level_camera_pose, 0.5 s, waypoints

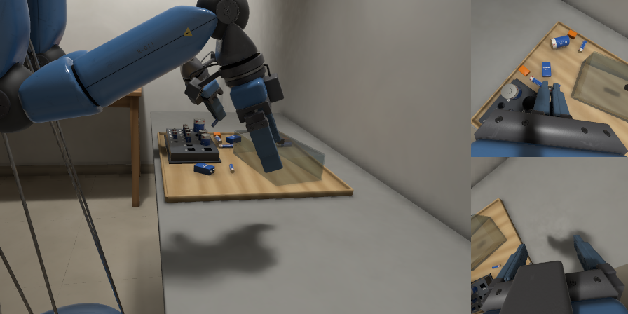R 71 183 590, 41 91 8, -7 12 -99, 94. L -32 236 1070, 45 79 41, 63 5 -77, 9. Base. Camera 1121, 2 32 95, 100 -7 0
R518546398541591508493512401094 L492559517545579541563505423009 B500500500

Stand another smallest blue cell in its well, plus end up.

L471555505570544556559508420000
